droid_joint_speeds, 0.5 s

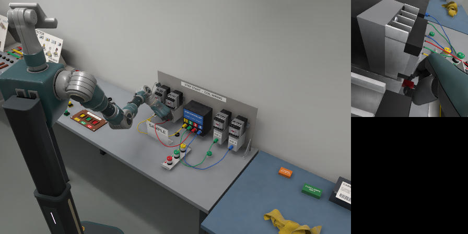R joints 28 10 -5 57 -31 -87 128, 583 -371 79, 33 -18 -93, -47 -88 0, 3, tips 12 37 123, 15 64 126, 7 45 62, -10 44 56, -22 42 50. Torso joints 887. Base. Camera -898 -791 1255, 77 20 -61, 23 -97 -2

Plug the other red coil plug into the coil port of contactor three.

[-0.01, 0.00, 0.00, 0.02, 0.00, -0.01, 0.00, 0.89, 0.004, -0.013, 0.002, -0.001, 0.007, -0.001, 0.000, -0.001, 0.009, 0.000, -0.001, 0.009, 0.000, -0.005, 0.007, 0.000, 0.000, 0.000, 0.000]
